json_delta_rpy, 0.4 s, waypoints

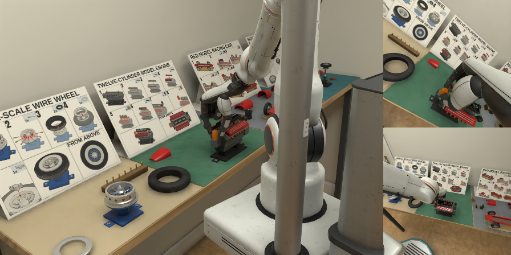R 486 -118 115, 4 2 -100, 97 25 5, 10, tips 23 44 176, 23 87 178, 9 63 98, -14 59 88, -31 58 79. Base. Camera -469 675 641, 75 -54 -38, -60 -80 -5

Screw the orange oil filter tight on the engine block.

{"arm": {"position": {"x": -0.3, "y": 0.6, "z": -0.1}, "grip": 0.00, "thumb": {"thumb_x": -17.4, "thumb_y": 10.0, "thumb_z": -0.7}, "index": {"index_x": 15.9, "index_y": -8.4, "index_z": -0.8}, "middle": {"middle_x": -0.1, "middle_y": -0.2, "middle_z": -1.0}, "ring": {"ring_x": -0.1, "ring_y": -0.1, "ring_z": -0.9}, "little": {"little_x": 0.3, "little_y": 0.0, "little_z": 0.2}}, "base": {"forward": -0.1, "left": 0.2, "turn_left": 0.0}}
